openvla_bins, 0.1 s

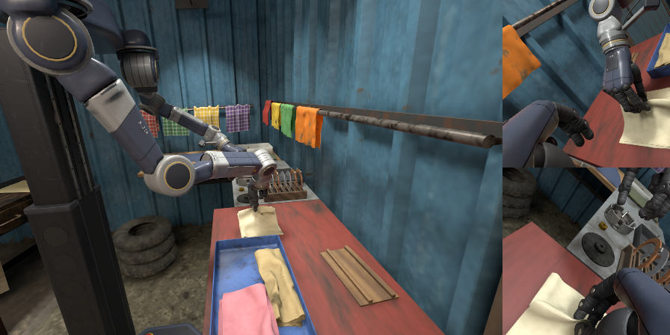R 15 154 913, 5 95 29, -16 -28 95, 0, tips 16 43 122, 23 56 125, 5 54 123, -10 43 56, -22 42 51. L -44 15 1053, 34 94 4, -71 22 67, 45, tips 15 -17 124, 24 -77 125, 6 -77 125, -10 -40 66, -21 -39 60. Base. Camera 1290, -5 -96 -29

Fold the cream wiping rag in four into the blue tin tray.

128 121 125 128 128 128 0 128 128 128 128 127 128 128 128 128 128 128 128 128 128 128 128 128 128 128 128 128 120 128 128 128 128 128 128 128 128 128 128 128 128 128 128 128 128 128 128
